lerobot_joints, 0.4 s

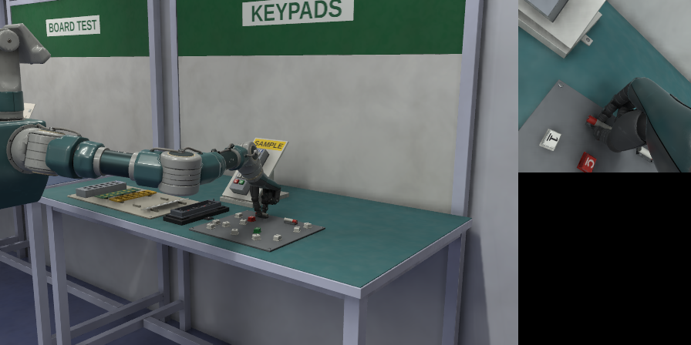R joints 76 65 -77 83 71 -54 22, 636 -378 843, 0 0 -100, 100 0 0, 0, tips 15 35 124, 17 56 125, 6 44 68, -10 40 60, -21 40 55. Torso joints 579. Base. Camera -648 -1428 1300, 76 63 -20, 64 -77 0
{"j1.pos": 75.8, "j2.pos": 65.1, "j3.pos": -76.8, "j4.pos": 83.2, "j5.pos": 70.8, "j6.pos": -54.3, "j7.pos": 21.8, "grip.pos": 0, "thumb_x.pos": 15.0, "thumb_y.pos": 35.2, "thumb_z.pos": 124.2, "index_x.pos": 16.7, "index_y.pos": 55.6, "index_z.pos": 125.3, "middle_x.pos": 6.5, "middle_y.pos": 43.9, "middle_z.pos": 68.5, "ring_x.pos": -9.8, "ring_y.pos": 39.9, "ring_z.pos": 60.5, "little_x.pos": -20.7, "little_y.pos": 40.0, "little_z.pos": 54.6, "t1.pos": 579.4, "forward.pos": 0.0, "left.pos": 0.0, "turn_left.pos": 0.0}

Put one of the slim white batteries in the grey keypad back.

{"j1.pos": 79.8, "j2.pos": 65.5, "j3.pos": -79.5, "j4.pos": 84.6, "j5.pos": 70.5, "j6.pos": -56.4, "j7.pos": 25.2, "grip.pos": 0, "thumb_x.pos": 15.8, "thumb_y.pos": 45.8, "thumb_z.pos": 120.5, "index_x.pos": 18.2, "index_y.pos": 45.5, "index_z.pos": 121.8, "middle_x.pos": 6.5, "middle_y.pos": 44.0, "middle_z.pos": 64.5, "ring_x.pos": -9.8, "ring_y.pos": 41.0, "ring_z.pos": 56.6, "little_x.pos": -20.8, "little_y.pos": 40.0, "little_z.pos": 52.0, "t1.pos": 577.5, "forward.pos": 0.0, "left.pos": 0.0, "turn_left.pos": 0.0}
